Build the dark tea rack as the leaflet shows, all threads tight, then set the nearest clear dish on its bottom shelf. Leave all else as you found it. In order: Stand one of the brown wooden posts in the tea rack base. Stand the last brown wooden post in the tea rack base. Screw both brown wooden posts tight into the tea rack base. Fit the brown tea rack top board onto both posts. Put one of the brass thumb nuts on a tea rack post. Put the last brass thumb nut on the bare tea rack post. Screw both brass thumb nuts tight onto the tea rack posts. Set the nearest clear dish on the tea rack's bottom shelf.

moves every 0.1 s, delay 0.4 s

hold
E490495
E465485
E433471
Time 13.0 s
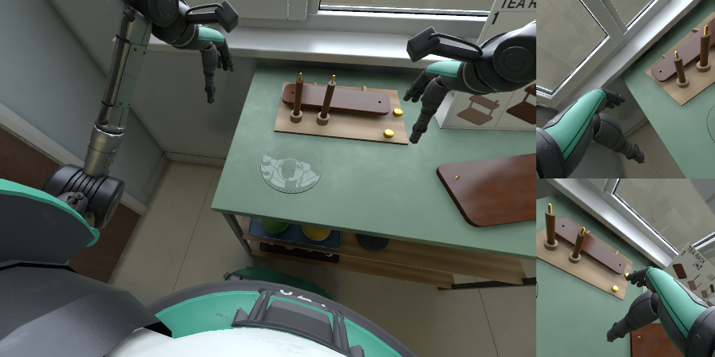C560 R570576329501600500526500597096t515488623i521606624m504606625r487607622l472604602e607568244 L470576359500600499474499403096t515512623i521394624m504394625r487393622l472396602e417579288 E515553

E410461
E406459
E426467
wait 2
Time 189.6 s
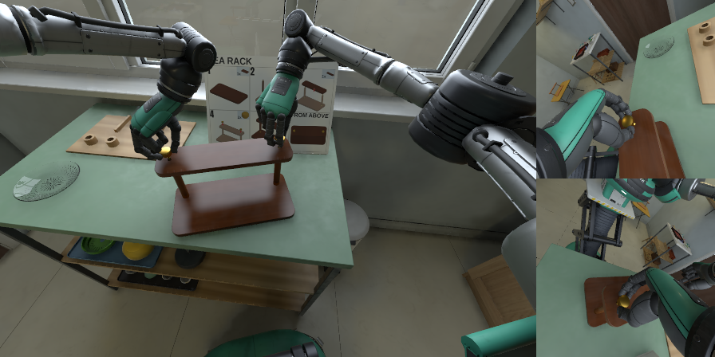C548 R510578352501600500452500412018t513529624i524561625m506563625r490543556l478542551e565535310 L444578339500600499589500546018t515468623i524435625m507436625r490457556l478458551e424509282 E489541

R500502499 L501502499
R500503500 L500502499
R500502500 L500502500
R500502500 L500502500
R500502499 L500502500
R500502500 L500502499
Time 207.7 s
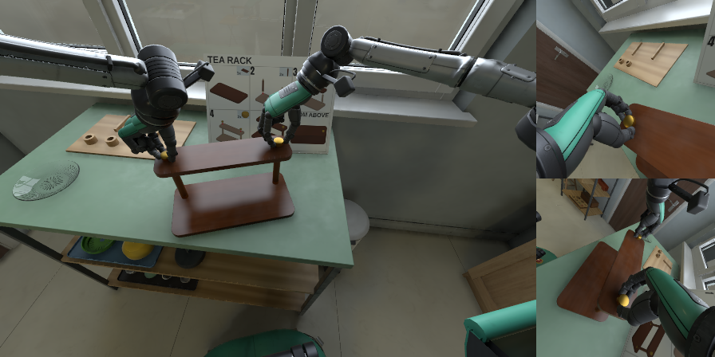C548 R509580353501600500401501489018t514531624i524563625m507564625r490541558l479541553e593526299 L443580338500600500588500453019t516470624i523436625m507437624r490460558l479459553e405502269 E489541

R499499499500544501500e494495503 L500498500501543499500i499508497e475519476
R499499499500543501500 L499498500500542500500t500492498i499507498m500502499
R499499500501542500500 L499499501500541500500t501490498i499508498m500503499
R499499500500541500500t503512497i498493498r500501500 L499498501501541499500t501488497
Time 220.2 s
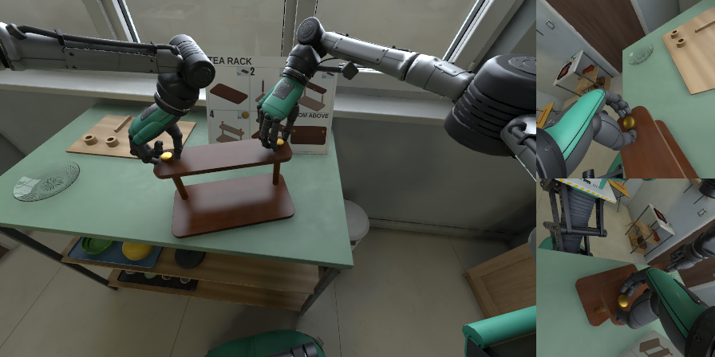C548 R509580352498600500437499422032t515524624i524570625m506571625r490541566l479539560e573530308 L443580338499600501596500529031t515476624i524430625m506430625r490460566l479461560e417510280 E489541

hold
hold
R500501500500500499500t500504500i500495500m500495500 L500501500t500496500i500505500m500504500
R500501501 L501501500499501499500
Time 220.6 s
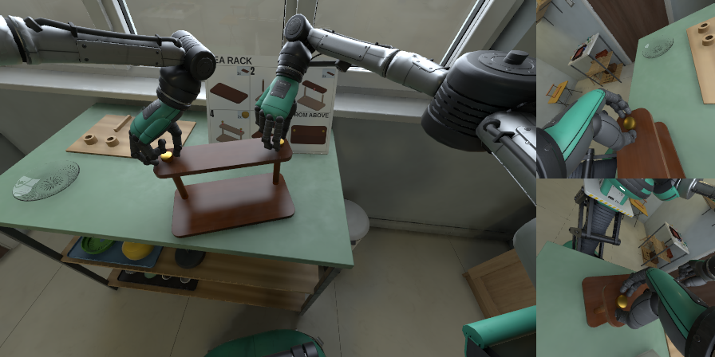C548 R509579352499600499451499413032t515524624i524570625m506571625r490541566l479539560e566530310 L444580337499600501590500544031t515476624i524430625m506430625r490460566l479461560e421510281 E489541

R500500501501500499500t500504500m500495500 L501500499t500496500i500505500m500504500
R499500500t500504500i500496500m500495500 L501500499499500499500t500496500i500504500m500504500
Lt499499500m500504500
Ri499498499m500498499r500500499 Lt500496499i499502499m500501500r500500499l500500499
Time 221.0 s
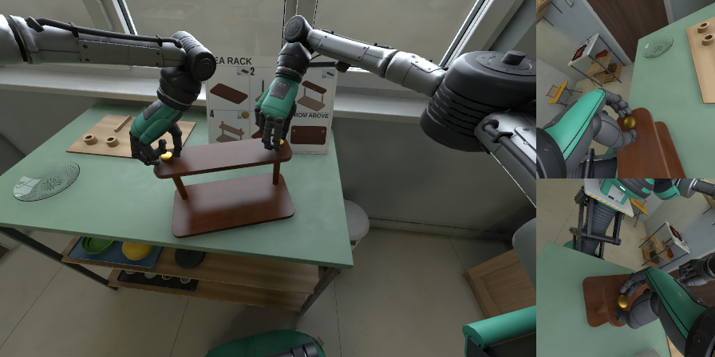C548 R509580352500600499451500413028t515525624i524568625m506568626r490541566l479539560e565530310 L444580337499600501590501544028t515475624i524432625m506432625r490460566l479461560e421510281 E489541

R500500500t500508498i499497499m500497498r500500497l500500498 Lt500491498i499504499m500502499r500500497l500500498
R500500500500502500500t501513496i499495498m500495497l501500497 L500499499500502500500t501487496i499506498m500503498l501500497
R500500500500511500500t501513496r500500497 L500499499500511500500r500500497
R500499500500522500500t501513496i499493498m500494498r500500497l501501497e524497495 L500499499501522500500t501487497i499509498m500504499r500500497l501499497
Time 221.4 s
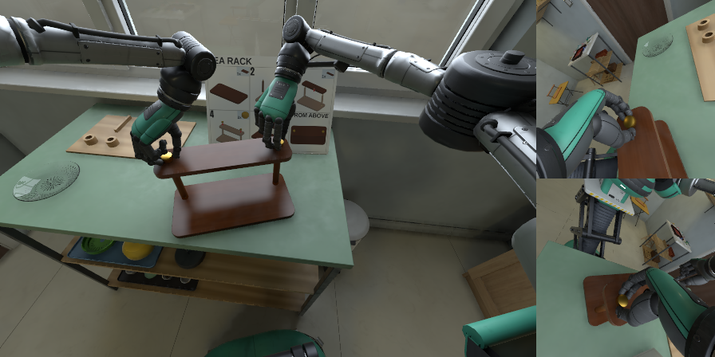C548 R509580353501600500451501413021t515528624i524564626m506564626r490541566l479539560e565530310 L444580337500600499590500544021t515472624i524436626m506437625r490460566l479461560e421510282 E489541

R501499500500537500500m500493498 L500499500501536500500t501492498i499507498m500502500r500500497
R501499499500548500500t501512497r500500497l500500498 L500499500501547500500r500500497l500500498e477484483
R502498500501553501500r500500497l500500498 L501499500500554500500i498508498r500500497l500500498
R502499500501554501500e549490476 L501499500500555500500t501490497m500503499l500500498
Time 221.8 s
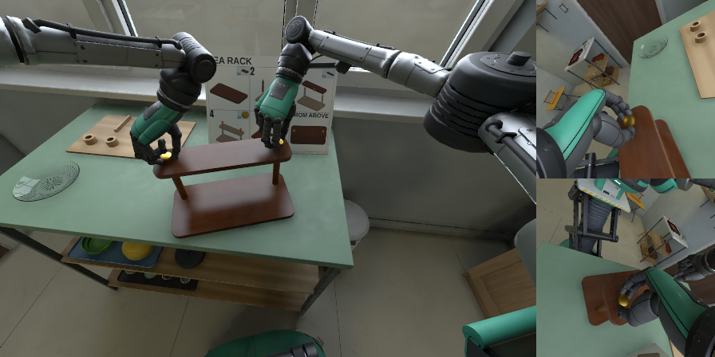C548 R509580353501600500442501418018t515531624i524564625m506564625r490540563l479539557e567530309 L444581337500600499594500535018t515470624i524435625m506438624r490460563l479461557e421510281 E489541

R501499499501554501500m500494498r500501497l500501498 L501499499500554500500t501489497i498509498r500499497l500499498
R500499499501553501500 L501499499501552500500t501488497i499510497m500504498l500499498e465496470
R500499499501550501500 L501499500501549500500
R500498499501546501500t503513496r499501499l500501498 L501499500501546500500t501489497r499499499l500499499
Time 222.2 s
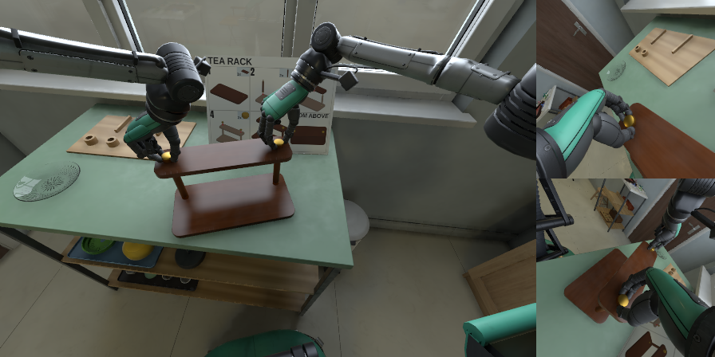C548 R509581353502600500404502471018t514530624i524563625m506563625r491540559l479540554e584528304 L444581338500600499595499469018t516470624i524435626m506438624r490460559l479460554e412505275 E489541

R500499500501544501500 L501498500500544499500e471509472
R499499500501543501500 L500498500500543499500t502491498i498508498m500503499r499499499l500499499
R499498499501543500500t504514496i499495499r500501499 L500498500501543499500t502493498i499507498m500502499r500498499
R498499499501543500500 L500499501501543500500t503491498i499508498e484511482
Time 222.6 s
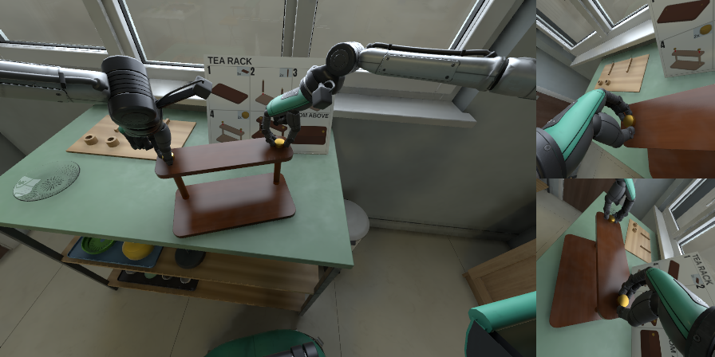C548 R510581353502600500406502534018t514530624i524563625m506563625r491541557l479541553e597523296 L444581337500600499558500419018t515469624i524435626m506438624r491459557l479459552e398503264 E489541

R498499500501542500500 L500499501501542500500t503489497m500503499
R498499500501541499500 L500498501501541500500t503487497i499508498
R498499500501541499500 L500498501500540499500t503487496m500503499e490530499
R498499500501541499500 L500499501500540500500t503486496i498509497m500504498e493539504
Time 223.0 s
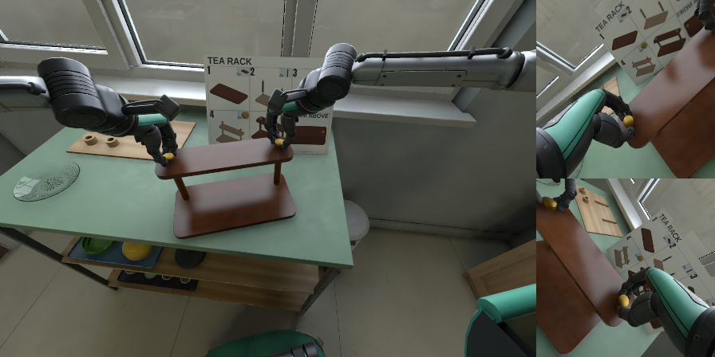C548 R510581352500600499449501586018t514530624i524563625m506563625r490542556l478542551e598517294 L444581337500600499493499400019t514470624i524436625m506438624r490458556l478458551e387508253 E489541

R498499500500544499500e461492516 L499499500500544500500i498508498m500503499e498542510
R498499500500549500500t505513497 L499499500500549500500t502487497
R498499500500553499500e452499516 L500499501500554500500
R499499500500555499500 L501499501500555500500t501489497
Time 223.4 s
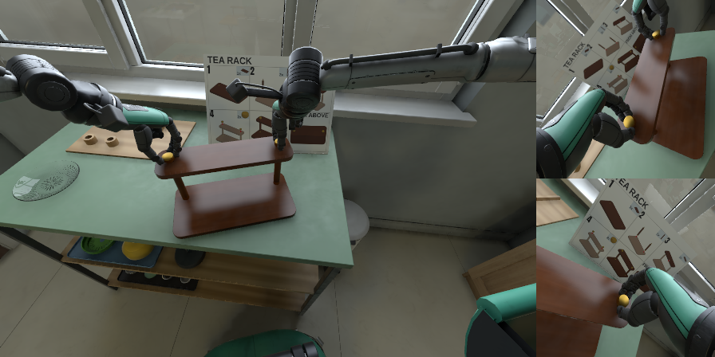C548 R510580352500600500504500600018t514530624i524562625m506563625r490543556l478542551e589514299 L444581338500600499440499420018t515471624i524437626m506439624r490457556l478458551e383514250 E489541

R499499500500555499500e452504510 L501500501500555500500t500490497i499508497m500502499
R499500499500555499500t503511497e450493504 L501499501500555500500t500492498i499507498m500501500
R500499499500549499500m500495498e456489500 L501500500500550500500t500493498
R500498499500539500500t502511497i499495499e467491498 L501499500500540501500i499508498l500500501
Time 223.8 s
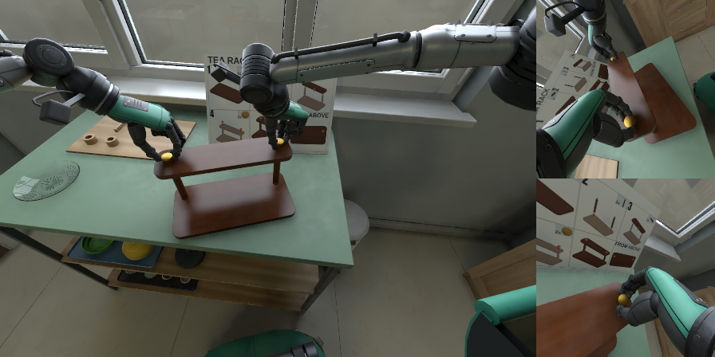C548 R509580352500600500567500575018t516530624i524563625m506563625r490543556l478542551e573512305 L444580338500600500403500476018t516470624i524436626m506439624r490457556l478458551e386527258 E489541

R500499500500525500500e478495498 L500500500500526502500t499492498
R500499500500512500500 L500499500500512502500
Lt499494498i499507498m500500499
Rt501510497 Lt500495499r500500501
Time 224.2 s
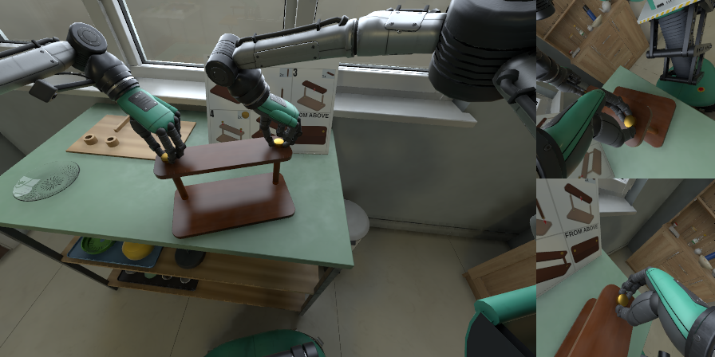C548 R509580352500600501599500512018t517530624i524563625m506563625r490543556l478542551e555511308 L444581339502600500411502546018t516470624i524435626m506438625r490457556l478458551e399531273 E489541

Rm499496499 Li499506498r500501502l501501501
R501498500t500505498i499497499m500498499 L499499499t500497499i500503499m500500501r500500501l500500501
R501497500t500501500i500501500m501500500 L499498499500501502500t500499500i500499500r500500499l500500499
R500496500500494500500t500499500m501501500 L498497498500495502500t500501500m500499500l500499499
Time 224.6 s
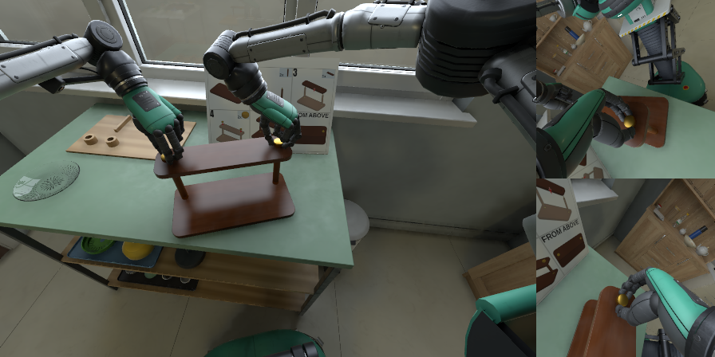C548 R509580352501600501600499496018t517530624i524564626m506563625r490543556l478542551e549510307 L444581339501600500420501560019t515471624i524436626m506438624r490457556l478458551e406531277 E489541

R500497500500484500500t501499500i500502500m500502500 L499498498500484501500t500502500i500499500m500499499e485495490
R500498500500470500500t501499500i500502500m500502500 L499499498500470500500t500502500i500498500m500498499
R500499499500457499500t500498500i500503500m500503500 L499499498501457500500t500503500i500497500m500498500
R500499499500449499500t499495500i500505500m500505500r500500503l500499503e533483492 L499499498501448500500t500504500i500495500m500494501r500501503l500500502e460496462
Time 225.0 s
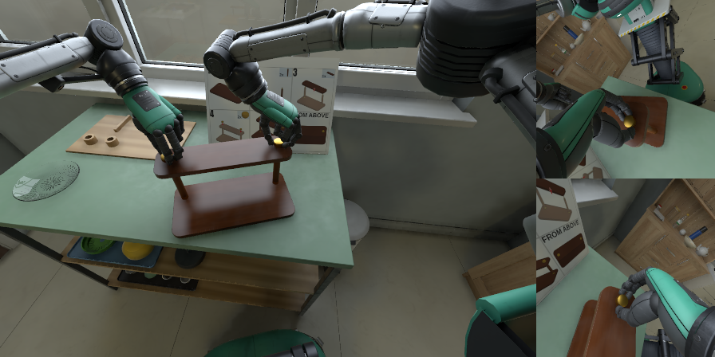C548 R509580352501600500600499497021t516528624i524564626m507563625r490543556l478542551e550510307 L444580339500600500420500560021t515471624i524434626m506437625r490457557l478458551e406530277 E489541

R501499499500446499500t499496500r500499504 L499499498501445499500i500497500l501502505
R501499499500446500500t499498500r500498507l501498506 L500499498501445499500r500503504l501504505
R501499500500447500500t499500500l500499504e546495488 L501499499501446499500r500501505l501502505e476487465
R501499500500450500500r500500503l500500503 L502498499502449499500l500500503
